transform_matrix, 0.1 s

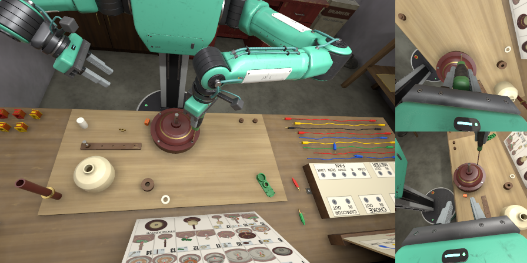R 413 -217 260, 0 67 -74, 100 1 1, 44. L 530 66 210, 1 0 -100, 77 -64 1, 29. Base. Camera 848 -26 694, -49 16 -86, 6 99 15
right matrix: -0.010 1.000 0.002 0.413 0.739 0.006 0.673 -0.217 0.673 0.008 -0.739 0.260; gripper: 0.044
left matrix: 0.643 0.766 0.009 0.530 0.766 -0.643 -0.001 0.066 0.005 0.007 -1.000 0.210; gripper: 0.029
base: 0.000 0.000 0.000

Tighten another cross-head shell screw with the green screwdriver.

right matrix: -0.010 1.000 0.002 0.413 0.740 0.006 0.673 -0.216 0.673 0.008 -0.740 0.260
left matrix: 0.934 0.358 0.007 0.530 0.358 -0.934 -0.004 0.069 0.005 0.006 -1.000 0.207; gripper: 0.000
